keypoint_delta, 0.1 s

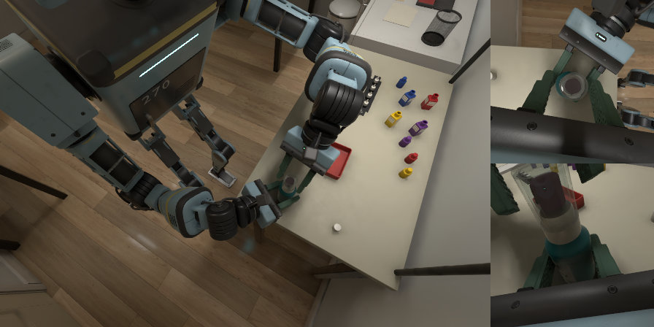R 87 601 216, 82 35 45, 48 0 -88, 45. L 82 516 212, -33 87 -37, -76 -1 65, 48. Base. Camera 1442, -5 89 45, 100 6 0

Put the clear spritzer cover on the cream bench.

R500509500505502491495501509 L500502499517500484482500514 B500500500
